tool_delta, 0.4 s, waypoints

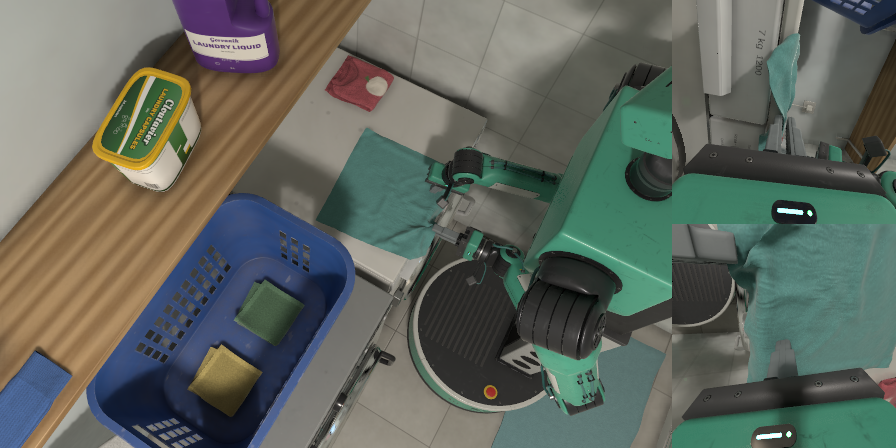R 257 1387 650, -24 96 15, -93 -27 26, 0. L 257 1398 528, -88 7 47, -6 -100 4, 7. Base. Camera 1403, -2 93 36, 100 2 0

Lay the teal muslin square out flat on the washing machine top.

R500499502500500500500 L541500512500500500501 B500500500
